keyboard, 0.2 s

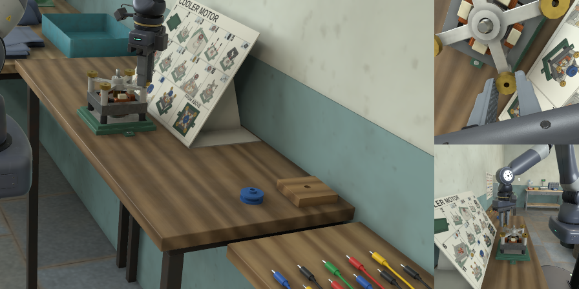R -118 501 1618, 0 100 0, 31 0 95, 24. Camera 1442, 4 37 93, 99 -10 0

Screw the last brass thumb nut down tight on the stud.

> e24 x24
